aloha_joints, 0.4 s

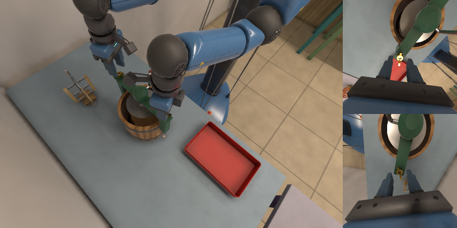R joints -11 28 81 0 -108 80, 585 -115 284, 0 0 -100, 93 37 0, 38. L joints -11 28 81 0 -108 124, 585 114 285, 0 0 -100, -92 -39 0, 38. Torso joints 822. Base. Camera 748 263 739, -33 -25 -91, -68 73 5
[-0.198, 0.484, 1.412, 0.003, -1.893, 2.168, 0.40, -0.197, 0.481, 1.414, -0.001, -1.890, 1.389, 0.40, 0.822, 0.000, 0.000, 0.000]

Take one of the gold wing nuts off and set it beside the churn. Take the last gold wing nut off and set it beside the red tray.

[-0.199, 0.477, 1.369, 0.003, -1.844, 2.228, 0.40, -0.196, 0.469, 1.377, -0.001, -1.842, 1.350, 0.40, 0.823, 0.000, 0.000, 0.000]
